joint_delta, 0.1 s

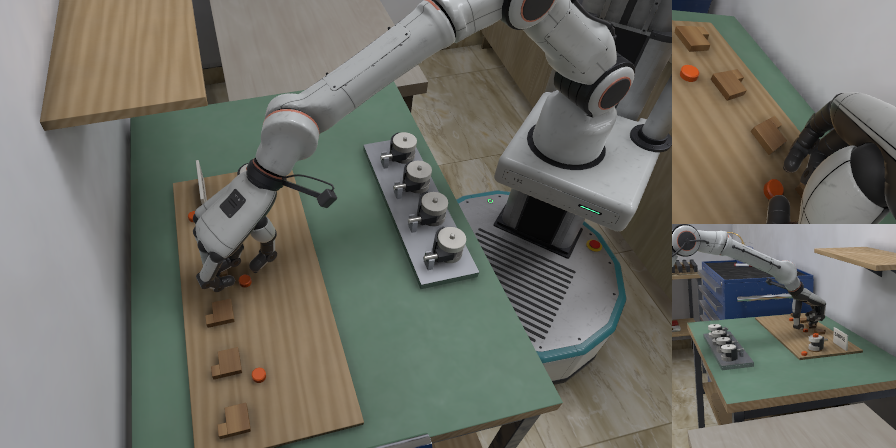R joints 31 40 74 9 32 -33, 758 -363 25, 4 -1 -100, 94 -33 4, 16, tips 24 39 155, 24 93 156, 9 62 105, -14 57 94, -30 55 85. Torso joints 384. Base. Camera 1125 85 827, -53 -36 -77, -55 84 -1

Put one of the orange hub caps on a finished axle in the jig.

R499498507504491504501t500500500i500500500m500500501r500500500l500500500
